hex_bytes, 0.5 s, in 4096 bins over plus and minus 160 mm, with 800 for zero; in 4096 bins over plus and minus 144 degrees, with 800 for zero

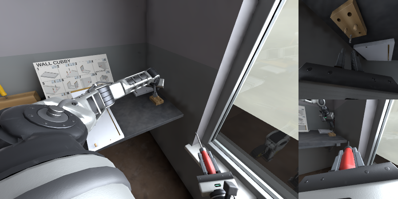R 222 458 256, -1 -3 100, 95 -30 0, 27. L 47 410 710, 15 74 65, -98 0 22, 17. Base. Head 49 36. Camera 1298, 0 58 81, 100 0 0

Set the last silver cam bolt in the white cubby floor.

800800800800800800D909047FF91A800800800D86800800800800800
